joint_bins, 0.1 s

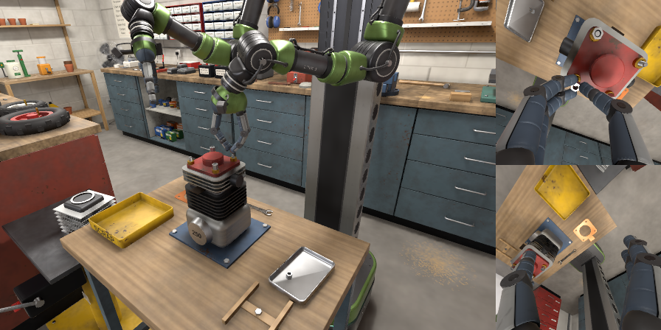R joints 22 15 107 41 -106 121, 535 -335 385, 0 0 -100, -59 -81 0, 126, tips 0 -75 146, 12 74 147, -12 74 147. L joints -30 11 93 22 -70 141, 511 -66 272, 5 3 -100, 39 -92 0, 2, tips 0 9 145, 12 -10 146, -12 -9 146. Torso joints 829. Base. Camera 1027 395 549, -70 -56 -44, -61 79 -4

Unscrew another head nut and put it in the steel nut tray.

128 128 128 128 128 128 255 128 128 128 128 128 128 128 128 128 131 126 134 125 125 134 0 128 128 128 128 128 128 128 128 128 128 128 128 128
